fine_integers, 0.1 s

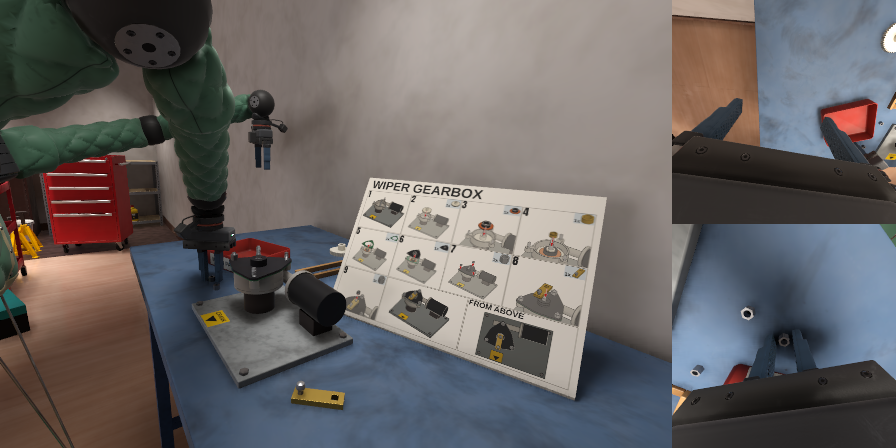R 588 -93 873, 0 0 -100, -86 52 0, 24. L 809 276 1123, 0 0 -100, 0 -100 0, 110. Camera 518 -903 1183, 44 87 -22, 90 -44 3
58824,-9329,87297,15459,-27345,70,2423,80887,27632,112334,-31414,-4,27,11000

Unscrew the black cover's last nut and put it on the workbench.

58929,-9349,88265,15212,-27465,74,2423,80908,27638,112316,-31406,-5,13,11000
